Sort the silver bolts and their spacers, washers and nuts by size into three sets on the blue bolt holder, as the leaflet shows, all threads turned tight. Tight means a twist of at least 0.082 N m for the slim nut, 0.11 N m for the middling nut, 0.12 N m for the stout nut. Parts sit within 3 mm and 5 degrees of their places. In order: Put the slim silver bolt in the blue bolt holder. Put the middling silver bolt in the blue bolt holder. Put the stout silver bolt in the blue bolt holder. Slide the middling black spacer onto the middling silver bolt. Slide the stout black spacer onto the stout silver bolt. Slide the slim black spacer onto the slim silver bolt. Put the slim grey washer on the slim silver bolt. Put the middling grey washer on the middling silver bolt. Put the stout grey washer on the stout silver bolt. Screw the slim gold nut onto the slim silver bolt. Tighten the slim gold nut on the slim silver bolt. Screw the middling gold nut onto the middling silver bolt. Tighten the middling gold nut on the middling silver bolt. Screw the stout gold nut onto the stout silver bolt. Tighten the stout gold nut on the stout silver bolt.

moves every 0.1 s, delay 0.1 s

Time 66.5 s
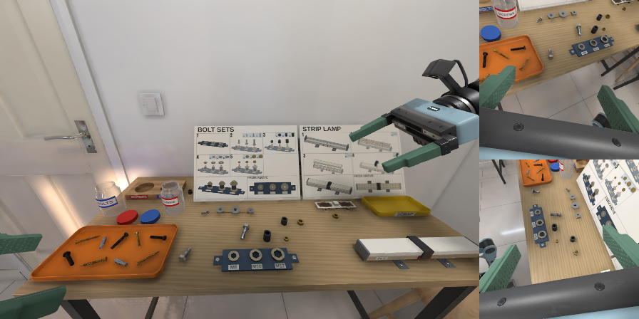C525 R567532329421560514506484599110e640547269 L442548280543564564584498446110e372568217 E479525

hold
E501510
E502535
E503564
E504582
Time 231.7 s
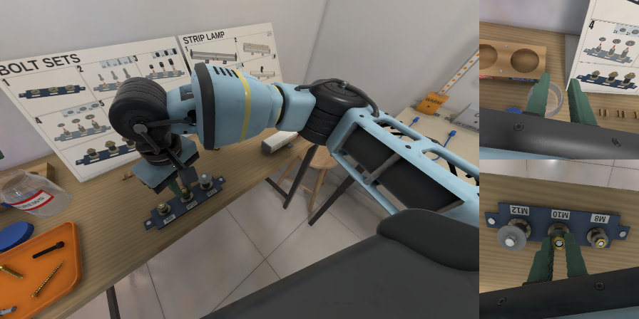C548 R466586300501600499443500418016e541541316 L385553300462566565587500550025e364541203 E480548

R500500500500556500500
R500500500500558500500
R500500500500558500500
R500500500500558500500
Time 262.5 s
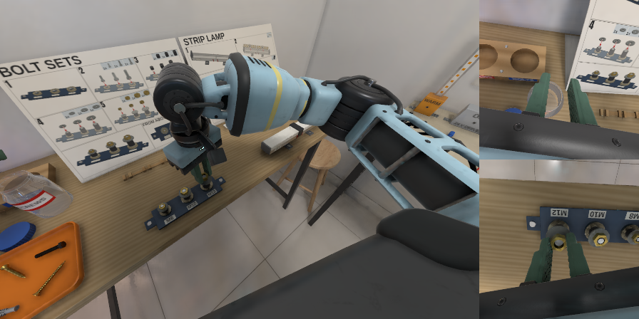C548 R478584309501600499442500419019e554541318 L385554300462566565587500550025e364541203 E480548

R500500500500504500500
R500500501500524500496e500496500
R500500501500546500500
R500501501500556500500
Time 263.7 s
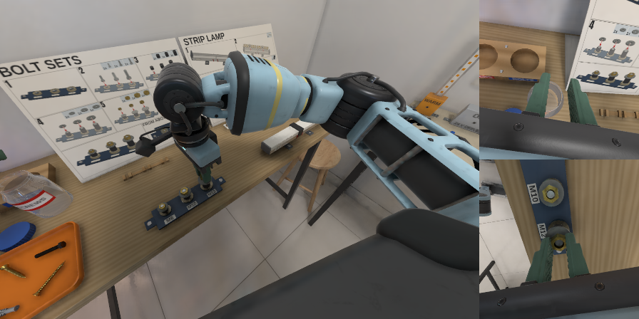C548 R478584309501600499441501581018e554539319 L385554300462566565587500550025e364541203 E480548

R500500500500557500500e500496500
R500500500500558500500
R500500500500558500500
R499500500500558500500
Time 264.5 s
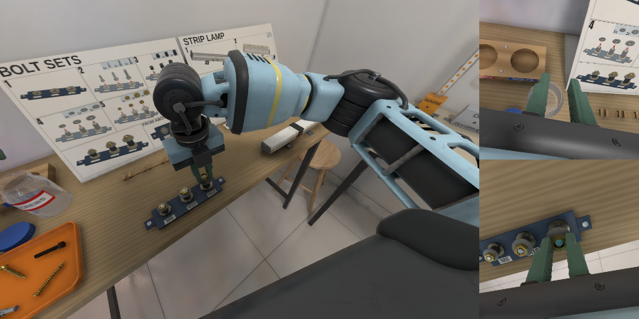C548 R478584309501600499590500544018e554538318 L385554300462566565587500550025e364541203 E480548

R499500500500558500500
R499500500500558500500
R499500500500558500500
R500500500500558500500
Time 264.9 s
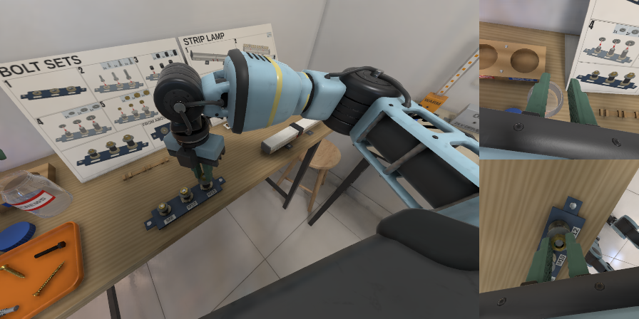C548 R478584309501600499592499460018e554537318 L385554300462566565587500550025e364541203 E480548

R500500500500554500500
R500500500500534500500e501496500
hold
hold
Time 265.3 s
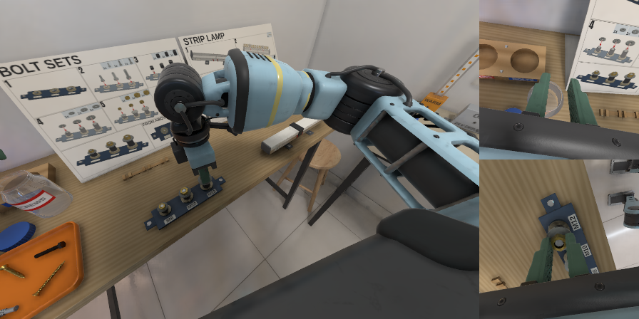C548 R478584309501600499543498410018e554536318 L385554300462566565587500550025e364541203 E480548

R500500500500500500500
hold
R499500500500500500510
R499500500500500500508
R500500500
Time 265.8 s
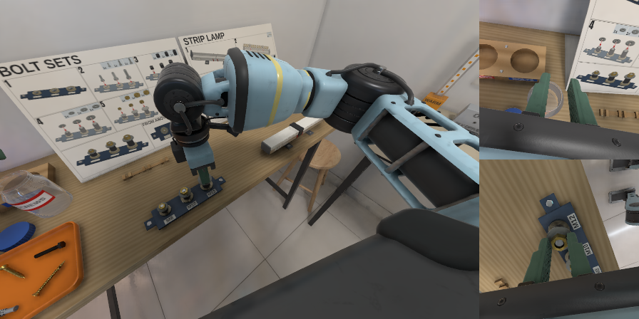C548 R478584309501600499541498409028e554535318 L385554300462566565587500550025e364541203 E480548

hold
R500500500500496500500
R500500500500476500500
R500500500500454500500
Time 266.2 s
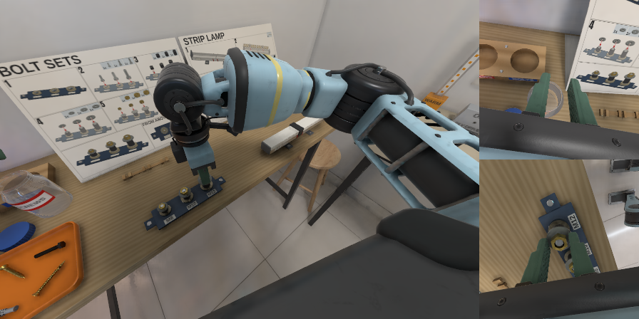C548 R478584309501600499548498412026e554536318 L385554300462566565587500550025e364541203 E480548

R500500500500444500500
R500500500500443500500
R500500500500442501500
R500500500500442501500
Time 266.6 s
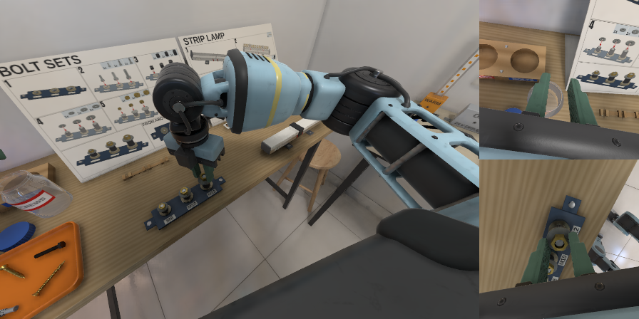C548 R478584309501600499597499476026e554537318 L385554300462566565587500550025e364541203 E480548

R500500500500442500500e501500500
R500500500500442500500
R500500500500443500500
R500501500500442501500
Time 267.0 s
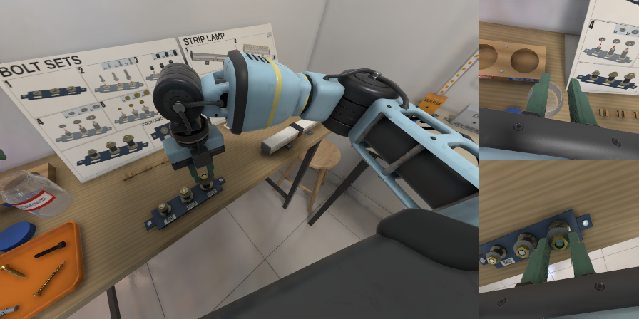C548 R478584309501600499581500559026e554538318 L385554300462566565587500550025e364541203 E480548

R500500500500442501500
R500500501500442500500
R500500500500442500500
R500500500500443500500e501498500
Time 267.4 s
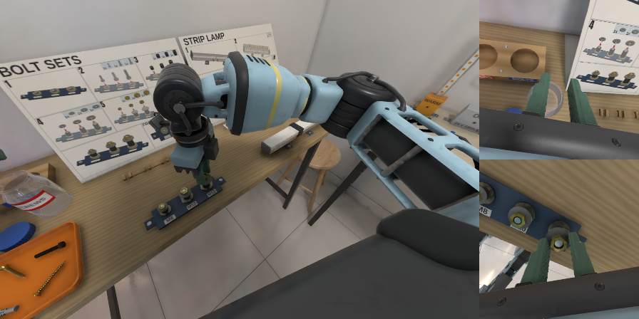C548 R478584309501600499507501600026e554539318 L385554300462566565587500550025e364541203 E480548

R500500500500443501500
R500500500500442501500
R500500500500442500500
R500500500500442500500
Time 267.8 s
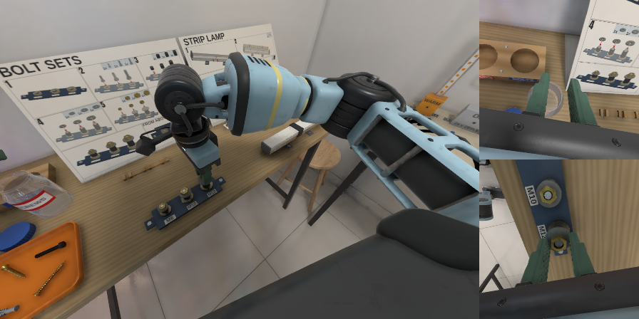C548 R478585309500600499428501569026e554539319 L385554300462566565587500550025e364541203 E480548

R500500500500442500500
R500500500500442500500
R500500500500442500500
R500500500500442500500
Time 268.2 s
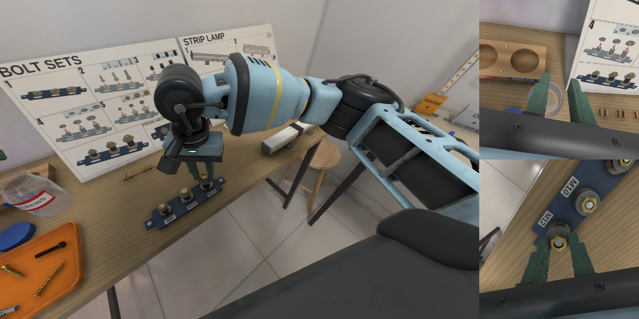C548 R478584309501600499401500489026e554540319 L385554300462566565587500550025e364541203 E480548

R500500500500442500500
R500500500500446500500
R500500500500467500500
R500500500500488500500
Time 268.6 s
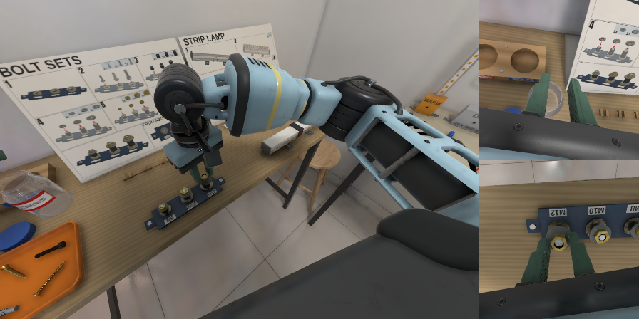C548 R478584309501600499439499421026e554541319 L385554300462566565587500550025e364541203 E480548

hold
hold
R500500500500501500489
hold
hold
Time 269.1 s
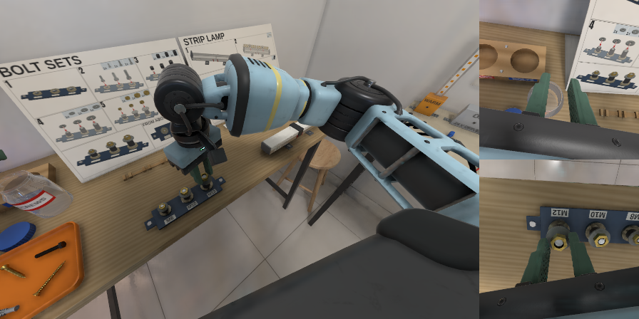C548 R478585309501600499442499419026e554541319 L385554300462566565587500550025e364541203 E480548

hold
R500500500500504500500
R500500500500524500496e500496500
R500500500500546500500
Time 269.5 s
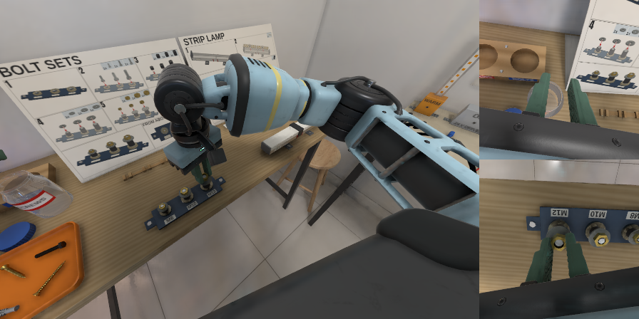C548 R478585309501600499440499420019e554541319 L385554300462566565587500550025e364541203 E480548

R500500500500556500500
R500500500500558500500
R500500500500558500500
R500500500500558500500
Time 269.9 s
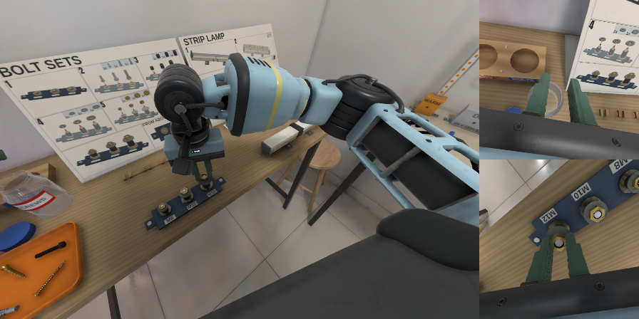C548 R478585309501600499401500484018e554540319 L385554300462566565587500550025e364541203 E480548

R500500500500557500500e500496500
R500500500500558500500
R500500500500558500500
R500500500500558500500
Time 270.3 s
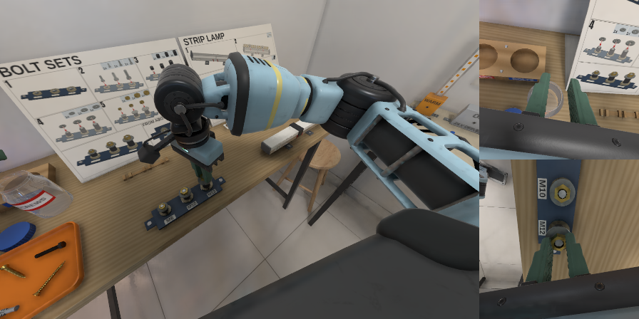C548 R478585309501600499425501566018e554539319 L385554300462566565587500550025e364541203 E480548

R500500500500558500500
R499500500500558500500
R499500500500558500500e500496500
R499500500500558500500
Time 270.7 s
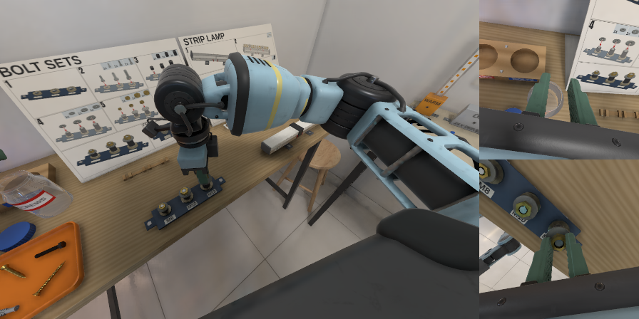C548 R478585309501600499502501600018e554539319 L385554300462566565587500550025e364541203 E480548

R500500500500558500500
R500500500500558500500
R500500500500558500500
R499500500500558500500
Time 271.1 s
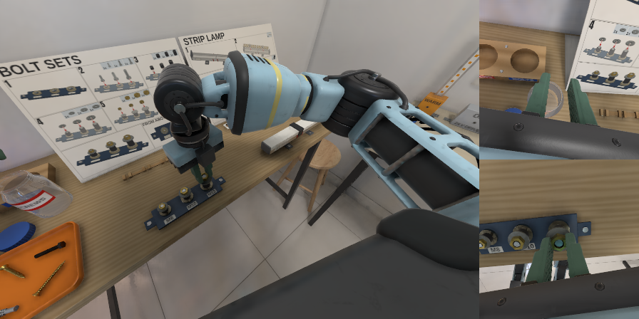C548 R478585309501600499578500563018e554538318 L385554300462566565587500550025e364541203 E480548

R499500500501558500500
R500500500501558500500e501495500
R500500500500558500500
R500500500500558500500
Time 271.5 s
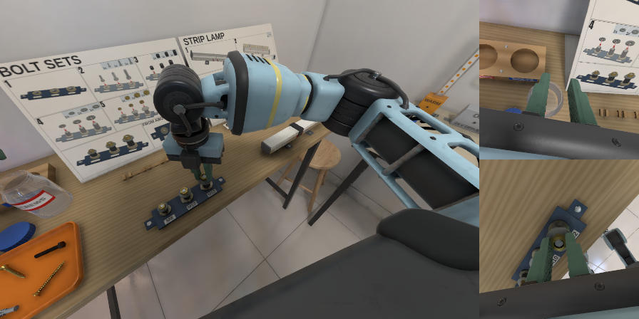C548 R478585309501600499598499480018e554537318 L385554300462566565587500550025e364541203 E480548

R500500500500558500500
R500500500500554500500
R500500500500534500500
R500500500500512500500
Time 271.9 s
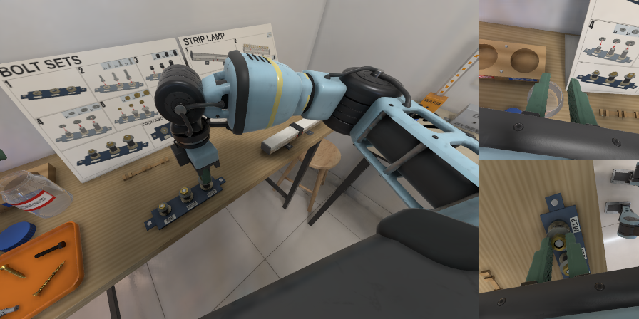C548 R478585309501600499550499413018e554537319 L385554300462566565587500550025e364541203 E480548

R500500500500502500500
hold
R500500500500500500510
R500500500500500500508
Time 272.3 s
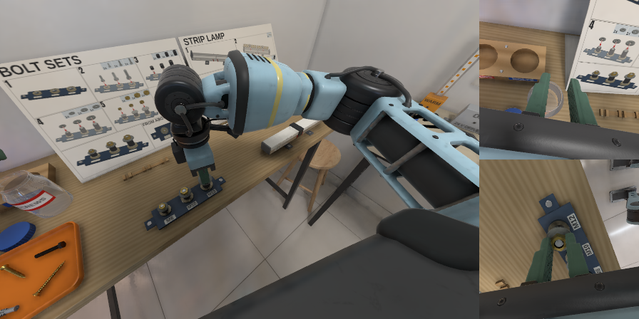C548 R478585309501600499540499408018e554537319 L385554300462566565587500550025e364541203 E480548

hold
hold
R500500500500496500500
R500500500500475500500
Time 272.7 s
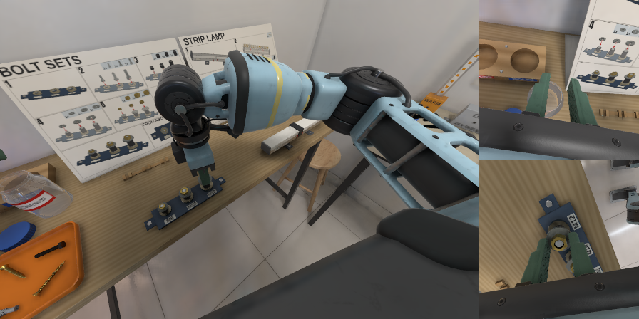C548 R478585309501600499540499408026e554537318 L385554300462566565587500550025e364541203 E480548

R500500500500454500500
R500500500500445500500e500500500
R500500500500442500500
R500500500500442500500
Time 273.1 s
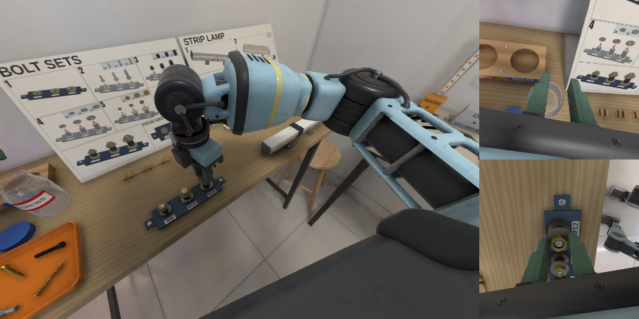C548 R478585309501600499583499444026e554537318 L385554300462566565587500550025e364541203 E480548

R500500500500442500500
R499500500500442501500
R500500500500442501500
R500500500500442500500
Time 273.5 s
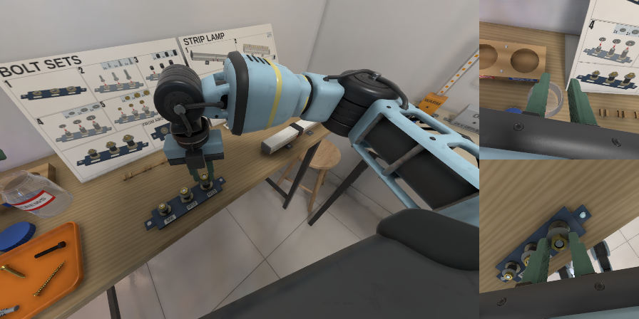C548 R478585309501600499596500528026e554538319 L385554300462566565587500550025e364541203 E480548

R500500500500442500500e500498500
R500500500500442500500
R501499501500443500500
R500500500500442500500
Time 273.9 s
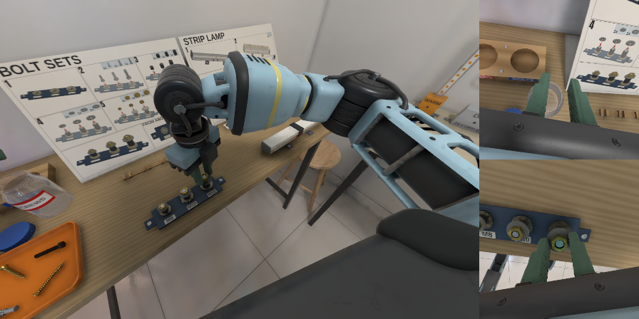C548 R478585309501600499540501592026e554538318 L385554300462566565587500550025e364541203 E480548

R500500500500442500500
R500500500500442500500
R500500500499442501500
R500500500499442501500
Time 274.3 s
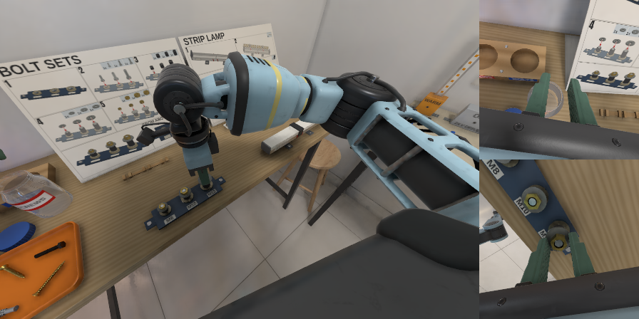C548 R478584309501600499455501589026e554539318 L385554300462566565587500550025e364541203 E480548

R500500500500443500500
R500500500500443500500
R500500500500442500500e500498500
R500501500500442500500
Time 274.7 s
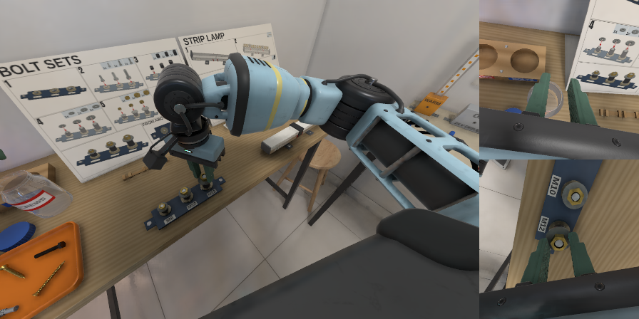C548 R478584309501600499403501524026e554540318 L385554300462566565587500550025e364541203 E480548

R500500500500442500500
R500500500500442500500
R500500500500446500500
R500500500500467500500
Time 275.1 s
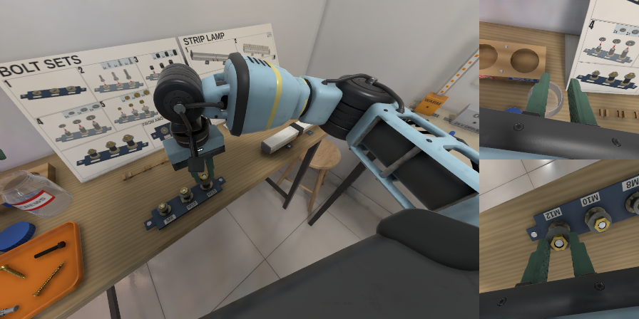C548 R478584309501600499420500440026e554540319 L385554300462566565587500550025e364541203 E480548

R500500500500488500500
hold
hold
R500500500500500500474
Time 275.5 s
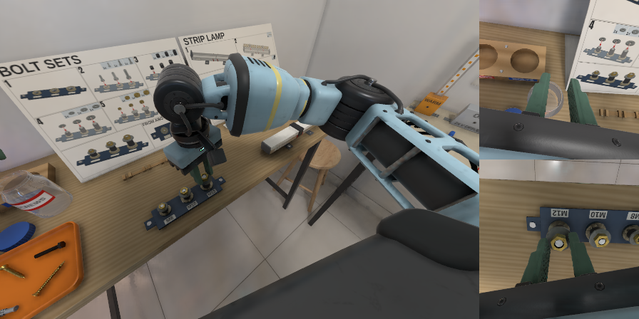C548 R478585309501600499441500419026e554540318 L385554300462566565587500550025e364541203 E480548

hold
hold
hold
R500500500500504500500
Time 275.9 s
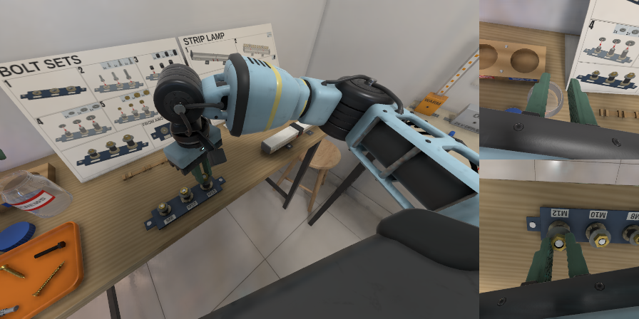C548 R478585309501600499441500419018e554540318 L385554300462566565587500550025e364541203 E480548

R500500500500524500500
R500500500500546500500
R500500500500555500500e501497500
R500500500500556500500
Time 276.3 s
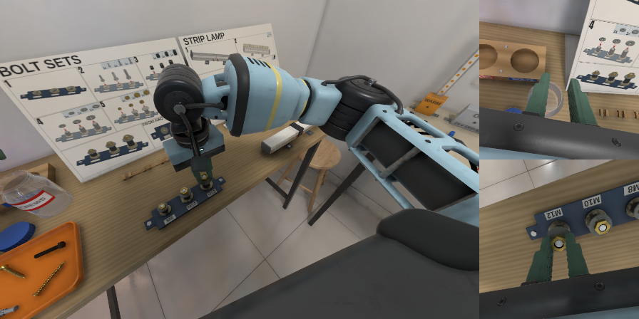C548 R478585309501600499411500454018e554540318 L385554300462566565587500550025e364541203 E480548

R500500500500557500500
R500500500500557500500
R500500500500557500500
R500500500500557500500
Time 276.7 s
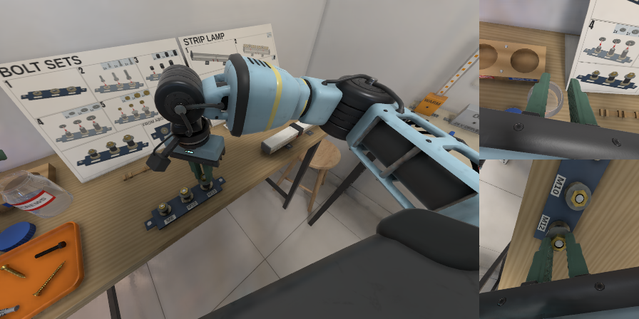C548 R478585309501600499407501536018e554540319 L385554300462566565587500550025e364541203 E480548

R500500500500557500500e500496500
R500500500500556499500
R500500500500556499500
R500500500500557500500
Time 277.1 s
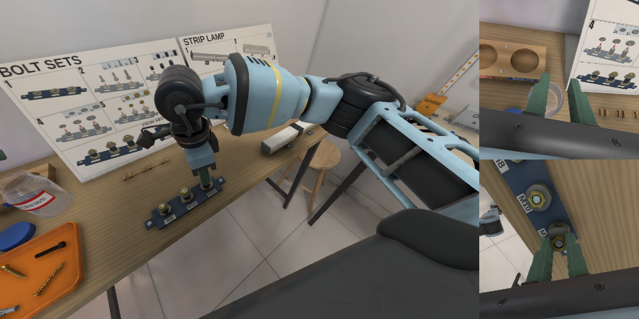C548 R478585309501600499466502594018e554539319 L385554300462566565587500550025e364541203 E480548

R500500500500557500500
R500500500500557500500
R500500500500557499500
R500500500500557499500e500495500
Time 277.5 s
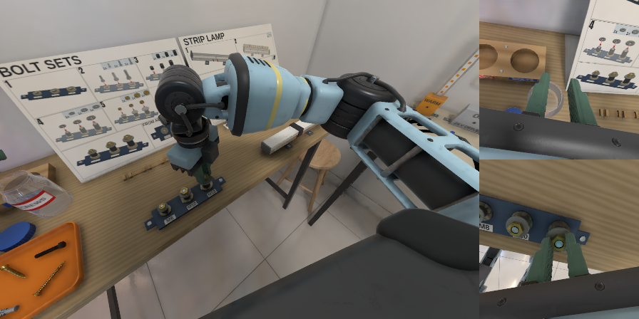C548 R478585309501600499549501587018e554539319 L385554300462566565587500550025e364541203 E480548

R500500500500556500500
R500500500501556500500
R500500500500557499500
R499500500500557499500
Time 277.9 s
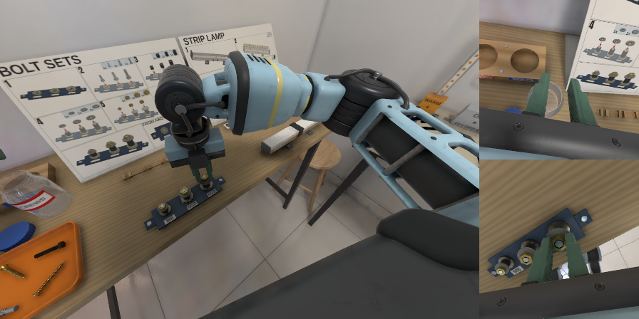C548 R478585309501600499598499521018e554538319 L385554300462566565587500550025e364541203 E480548

R500500500500557500500
R500500500500557500500
R500500500500556500500
R499500500500553500500e501496500
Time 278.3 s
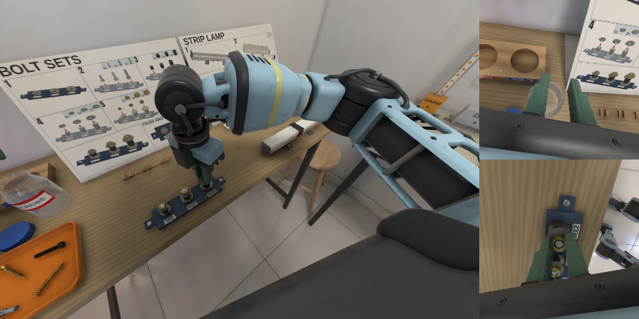C548 R478585309501600499579498439018e554538319 L385554300462566565587500550025e364541203 E480548

R500500500500533500500
R500500500500513500500
hold
hold
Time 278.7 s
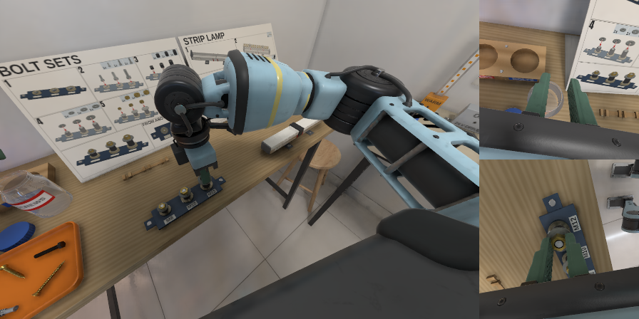C548 R478585309501600499550499414018e554536318 L385554300462566565587500550025e364541203 E480548

R500500500500497500500
R500500500500494500500
R500500500500493500500
R500500500500493500500
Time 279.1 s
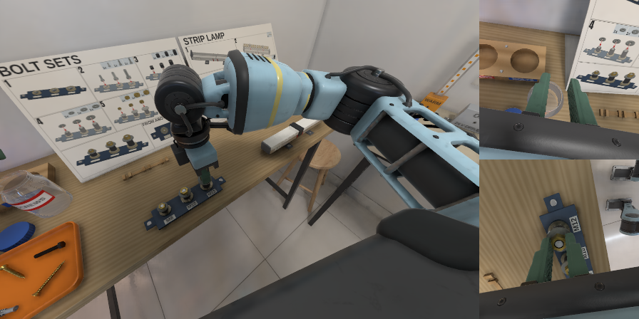C548 R478585309501600499555499416018e554536318 L385554300462566565587500550025e364541203 E480548

hold
hold
R500500500500500500513
hold
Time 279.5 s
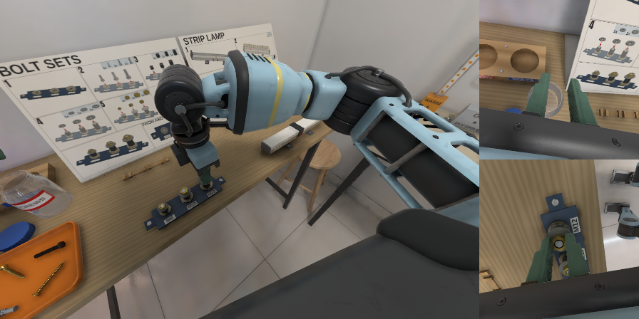C548 R478585309501600499559499419019e554537318 L385554300462566565587500550025e364541203 E480548

hold
hold
R500498500
R500491500
R501482499
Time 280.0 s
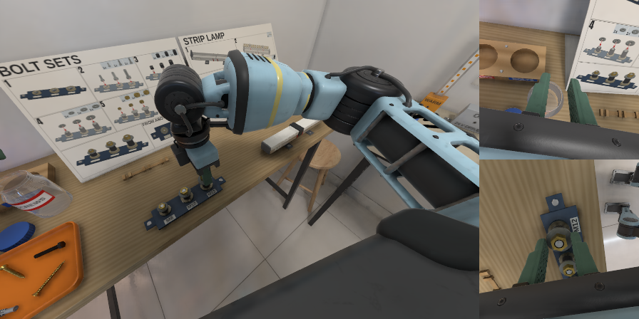C548 R478584309501600499559499419031e554536318 L385554300462566565587500550025e364541203 E480548

R508475492
R516471486
R518467485e514471498
R517464486e515459494
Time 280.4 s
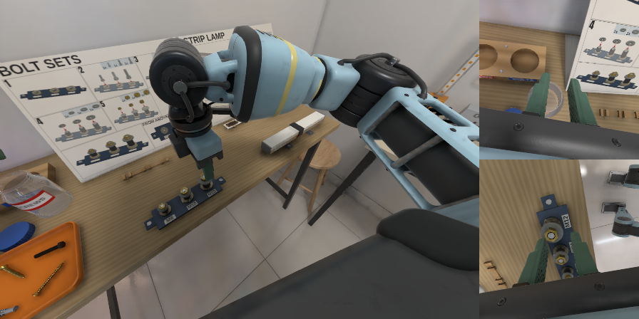C548 R481574306500600499559499419031e557531318 L385554300462566565587500550025e364541203 E480548

R516463486e515459492
R515466487e515465491
R513473489e512471491
R510484491e509483494
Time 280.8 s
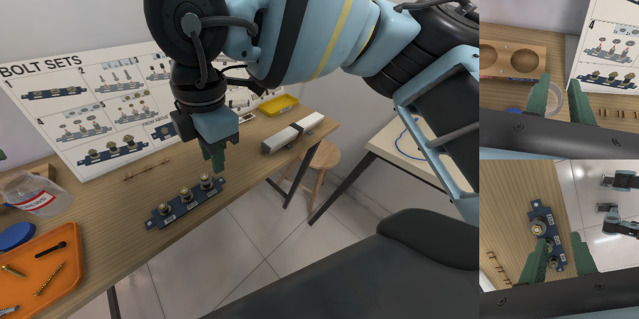C548 R488559300500600499559499419031e564515315 L385554300462566565587500550025e364541203 E480548

R505492495e505492497
hold
hold
R500500500
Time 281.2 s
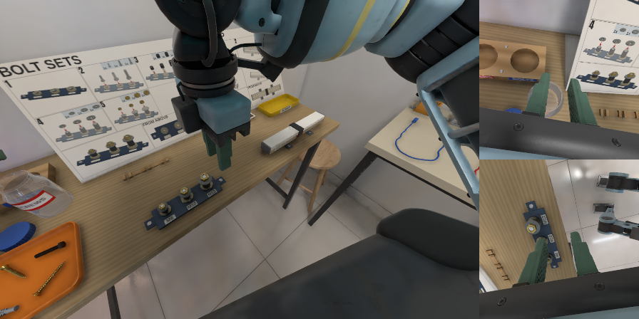C548 R491555298501600499559499419031e566510314 L385554300462566565587500550025e364541203 E480548

hold
hold
hold
hold
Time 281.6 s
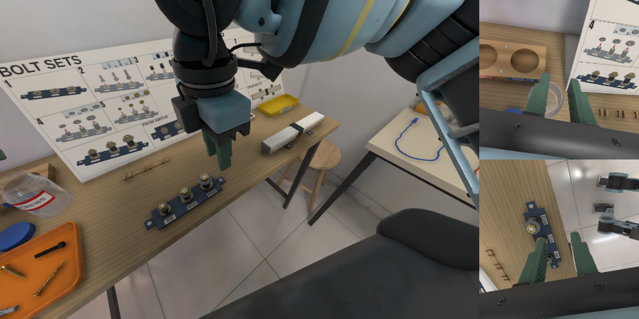C548 R491555298501600499559499419031e566510313 L385554300462566565587500550025e364541203 E480548

hold
hold
hold
hold
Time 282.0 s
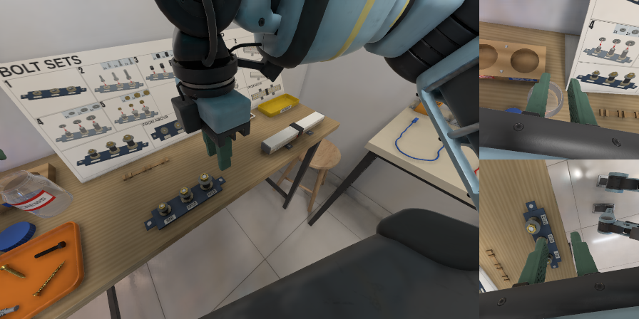C548 R491555298501600499559499419031e566510313 L385554300462566565587500550025e364541203 E480548

done
